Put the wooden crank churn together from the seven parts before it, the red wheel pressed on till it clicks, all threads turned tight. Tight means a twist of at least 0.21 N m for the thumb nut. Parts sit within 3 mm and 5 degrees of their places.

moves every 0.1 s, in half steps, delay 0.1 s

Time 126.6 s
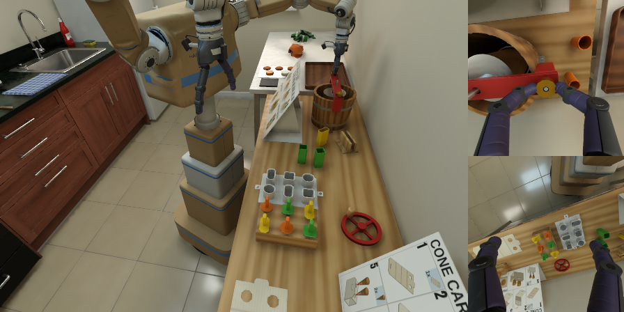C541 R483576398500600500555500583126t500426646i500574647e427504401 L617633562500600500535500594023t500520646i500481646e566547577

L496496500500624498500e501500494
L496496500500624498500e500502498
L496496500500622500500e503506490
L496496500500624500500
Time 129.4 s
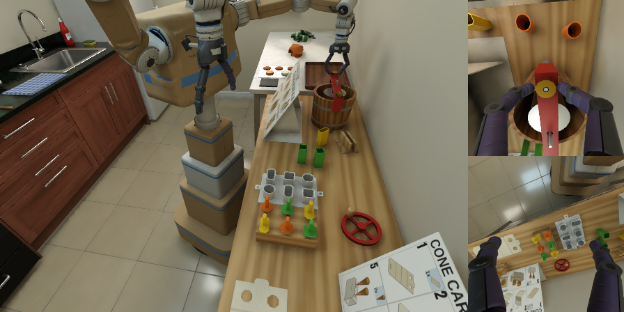C541 R483576398500600500555500583126t500426646i500574647e427504401 L617633562500600500599500489034t500525646i500475647e567551578

L496496500500378500500e503502492
L494496499500376500500e501498492
L494498499500378500500
L496498500500376500500e503504492
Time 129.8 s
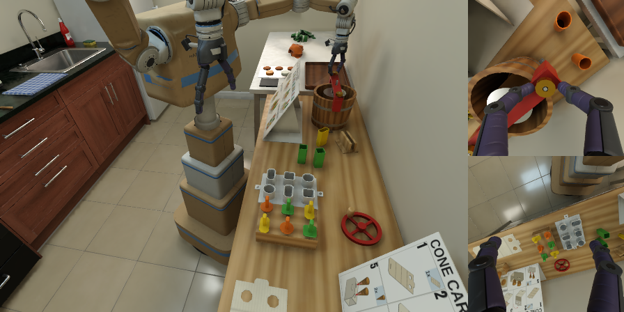C541 R483576398500600500555500583126t500426646i500574647e427504401 L617633562500600500573500568034t500525646i500475647e567551577

L496496500500376500500
L494496499500376500500e501496492
L494498499500376500500
L496494500500376498500e500498496
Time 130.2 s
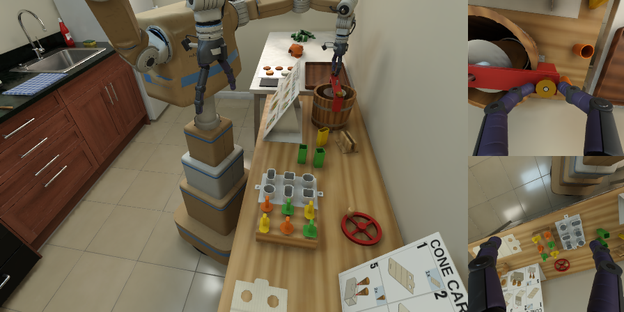C541 R483576398500600500555500583126t500426646i500574647e427504401 L617633562500600500493500600034t500525646i500475647e567551577

L496496500500378500500
L496496500500380500500e503502494
L494498499500378500500
L494496499500378498500e500500500
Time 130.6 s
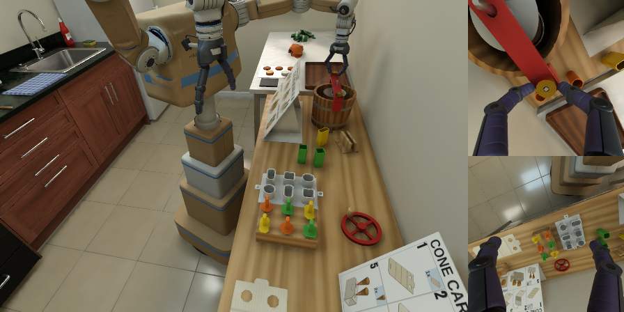C541 R483576398500600500555500583126t500426646i500574647e427504401 L617633562500600500419500559034t500525646i500475647e567551577

L494496501500378500500t500495500i500506500e500496496
L496496502500378500500
L496496500500392500500t500495500
L496498500500472498500t500497499i500505498
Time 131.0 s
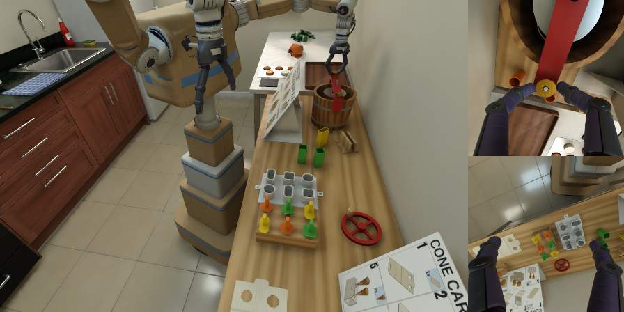C541 R483576398500600500555500583126t500426646i500574647e427504401 L617633562500600500403500475028t500522646i500478647e567551577

L496496500500556498500t500491497i500514495
L496496500500606500500t500486494i500521491
L496496500500616500500e499482492
L494496499500616500500t500486495i500520492
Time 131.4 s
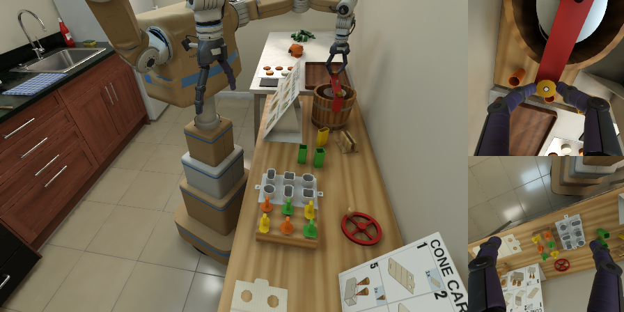C541 R483576398500600500555500583126t500426646i500574647e427504401 L617633562500600500400500493024t500521646i500481646e567551577

L494496499500616500500t500486495
L494496499500614500500
L494496499500616500500
L496496500500618500500e501496492
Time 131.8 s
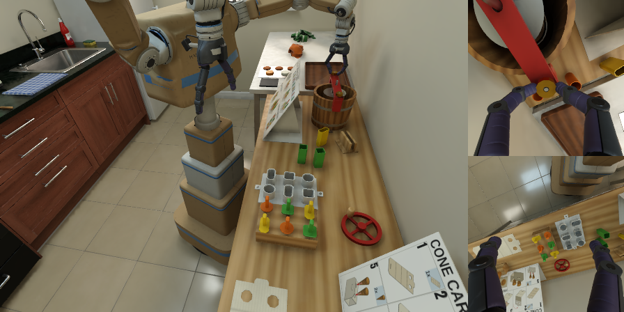C541 R483576398500600500555500583126t500426646i500574647e427504401 L617633562500600500427500568023t500521645i500481646e566548578

L496496500500618500500
L496496500500614500500e503506490
L494496499500616500500
L496496502500616500500e503508492
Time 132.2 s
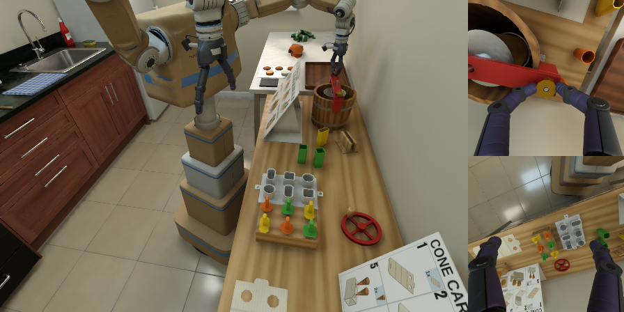C541 R483576398500600500555500583126t500426646i500574647e427504401 L617633562500600500502500600023t500521645i500481646e566547577

L496496500502608500500
L496496502500572498500
L496494500500528498500
hold
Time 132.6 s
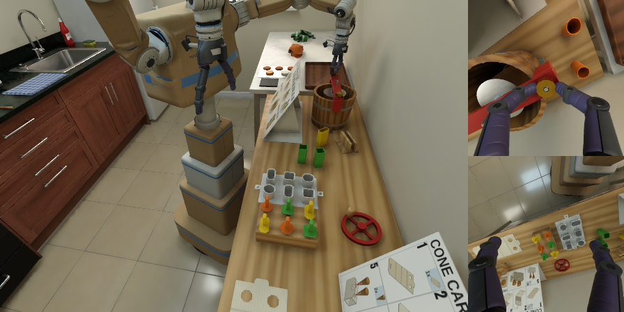C541 R483576398500600500555500583126t500426646i500574647e427504401 L617634562500600500566500575023t500520645i500481646e566547577

L496496500
L496496500500504500500t500483493i500525489
L496496502500530500500t500475488i500536480e503508492
L496496500500556500500t500474487i500538479
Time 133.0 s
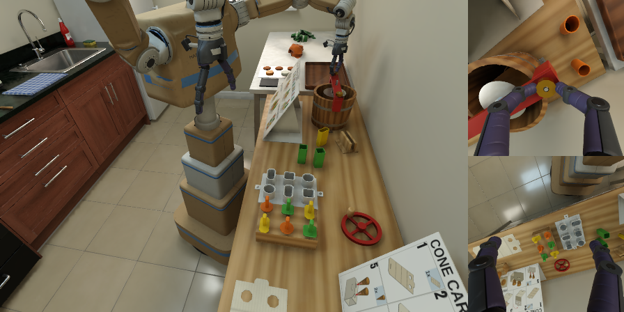C541 R483576398500600500555500583126t500426646i500574647e427504401 L617634562500600500568500573023t500520645i500481646e566547578

L496496500500570500500t500473487i500539478
L496494500500572500500e503504490
L496494500500560500500
L496496500500546498500
